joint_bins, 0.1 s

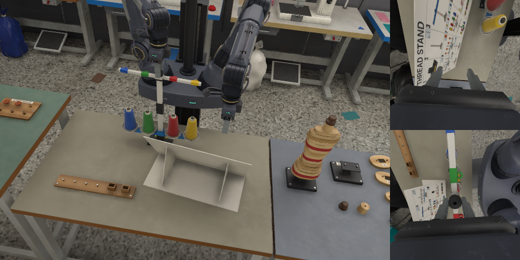R joints -70 11 -35 104 -10 79 -50, 325 -71 409, 0 0 -100, -100 4 0, 31. L joints -17 24 -15 92 -16 67 -80, 478 223 317, 0 0 -100, -100 0 0, 60. Torso joints 570. Base. Camera 1329 175 1099, -71 -6 -70, -14 99 6

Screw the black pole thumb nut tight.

125 129 125 128 129 128 170 1 128 128 128 128 128 128 128 140 128 128 128 128
